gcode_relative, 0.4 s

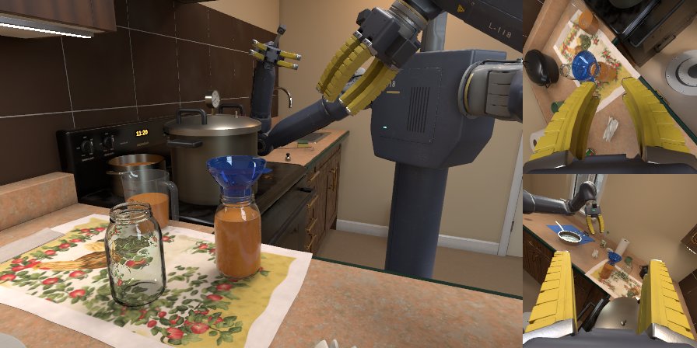R 355 -293 462, 42 90 -7, 88 -39 29, 110. L 503 156 346, 36 -52 -78, -92 -7 -38, 42. Camera 926 625 374, -48 -84 -26, -87 49 0

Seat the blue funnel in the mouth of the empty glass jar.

T2 G91 G1 X46.4 Y-41.8 Z-39.1 A19.7 B-10.3 C-3.8 S40.3
